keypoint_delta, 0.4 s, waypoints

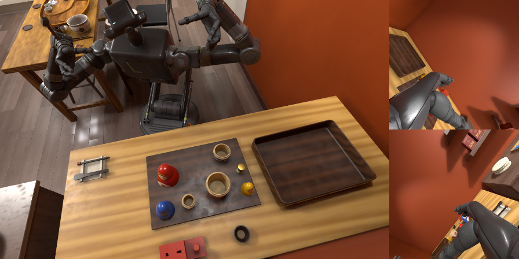R -440 448 595, 94 -7 -32, -32 5 -95, 96, tips 15 -12 123, 21 106 124, 4 106 125, -13 107 122, -28 104 102. L -15 352 588, -65 -2 -76, -75 -16 64, 96, tips 15 12 123, 21 -106 124, 4 -106 125, -13 -107 122, -28 -104 102. Base. Camera 795, -4 85 53, 100 5 0

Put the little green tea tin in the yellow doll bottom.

R503503490499500501500501501 L503504489500500501500502501 B571535500
